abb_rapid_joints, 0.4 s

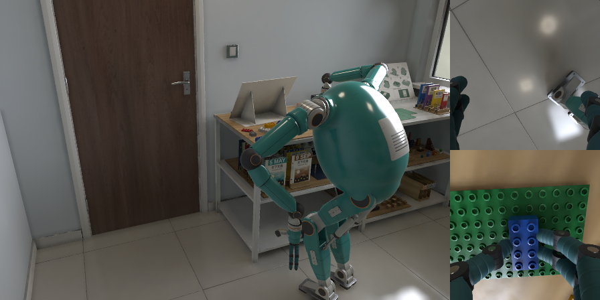R joints 81 107 -64 107 101 -72 21, 448 -458 820, 4 1 -100, 100 2 4, 25, tips 0 -22 144, 12 20 146, -12 20 146. L joints 40 69 -123 108 -30 -45 -92, -8 396 435, 0 -1 -100, 67 -75 1, 126, tips 0 75 145, 12 -74 147, -12 -74 147. Torso joints 361. Base. Camera -774 1496 1480, 69 -62 -38, -67 -74 0
T_ROB_R: MoveAbsJ [81.2,107.2,-63.6,107.0,101.2,-72.3,21.3], vmax, fine, tool0;
T_ROB_R: g_MoveTo 25.0;
T_ROB_R: Set_thumb [0.0,-21.9,144.4];
T_ROB_R: Set_index [11.5,20.2,146.3];
T_ROB_R: Set_middle [-11.5,20.1,146.3];
T_ROB_L: MoveAbsJ [39.7,69.4,-122.8,107.7,-30.4,-45.3,-92.2], vmax, fine, tool0;
T_ROB_L: g_MoveTo 126.1;
T_ROB_L: Set_thumb [0.0,75.1,145.5];
T_ROB_L: Set_index [11.5,-74.0,146.6];
T_ROB_L: Set_middle [-11.5,-74.0,146.6];
Set_torso [360.9];
Set_base [0.0,0.0,0.0];

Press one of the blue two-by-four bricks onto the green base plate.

T_ROB_R: MoveAbsJ [79.7,106.4,-64.5,106.5,100.8,-69.8,20.9], vmax, fine, tool0;
T_ROB_R: g_MoveTo 10.2;
T_ROB_R: Set_thumb [0.0,6.4,131.0];
T_ROB_R: Set_index [11.5,-2.9,137.4];
T_ROB_R: Set_middle [-11.5,-1.4,137.4];
T_ROB_L: MoveAbsJ [39.9,69.5,-122.9,108.0,-30.1,-45.4,-92.4], vmax, fine, tool0;
